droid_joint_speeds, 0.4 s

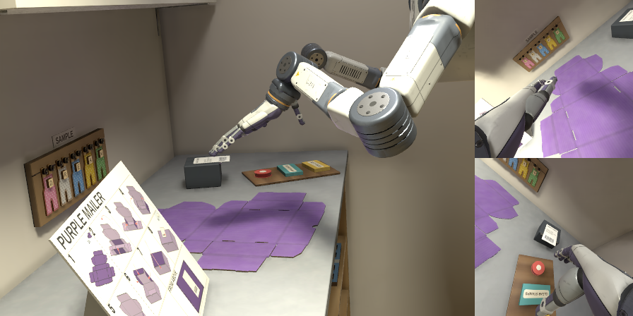R joints 6 39 -4 118 31 -80 21, 503 -324 981, 0 0 -100, 100 0 0, 96, tips 15 -12 123, 21 106 124, 4 106 125, -13 107 122, -28 104 102. L joints 35 46 -49 124 26 -85 57, 498 184 996, 0 0 -100, -100 0 0, 32, tips 62 -101 75, 27 -143 97, 4 -152 103, -17 -143 100, -39 -122 87. Torso joints 816. Base. Camera 248 1558 1335, 21 -95 -23, -98 -19 -8

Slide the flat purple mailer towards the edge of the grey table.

[0.00, 0.00, 0.00, 0.00, 0.00, 0.00, 0.00, 0.09, 0.120, 0.097, -0.008, 0.005, 0.050, -0.025, 0.000, 0.040, -0.008, -0.002, 0.020, -0.008, -0.002, 0.005, -0.003, 0.00, 0.00, 0.00, 0.00, 0.00, 0.00, 0.00, 0.69, -0.008, -0.002, 0.002, 0.000, 0.000, 0.000, 0.000, 0.000, 0.000, 0.000, 0.000, 0.000, 0.000, 0.000, 0.000, 0.000, 0.000, 0.000, 0.000]
